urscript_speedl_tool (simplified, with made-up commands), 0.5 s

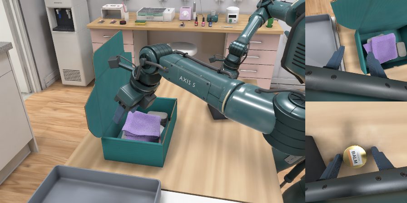R 289 594 1112, -27 96 1, 5 0 100, 72. L -86 395 629, -42 85 30, 58 0 81, 54. Base. Camera 1411, -2 50 87, 100 3 0

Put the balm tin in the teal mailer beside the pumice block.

right: speedl(in_tool([0.000, 0.000, 0.000, 0.00, 0.00, 0.00]), a=5)
right: rq_move(88)
left: speedl(in_tool([0.016, -0.089, 0.000, -0.09, 0.20, 0.17]), a=5)
left: rq_move(129)
set_base([0.000, 0.000, 0.000])
